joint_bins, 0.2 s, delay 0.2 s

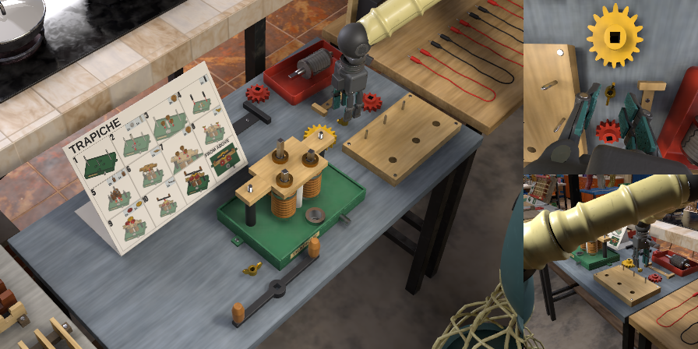R joints 117 36 49 106 -74 -62 -8, 731 -159 38, 1 0 -100, 91 -40 1, 44. Torso joints 582. Base. Camera 43 1128 1407, 40 -52 -75, -80 -61 0

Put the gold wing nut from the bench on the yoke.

123 127 126 127 126 134 123 100 128 128 128 128
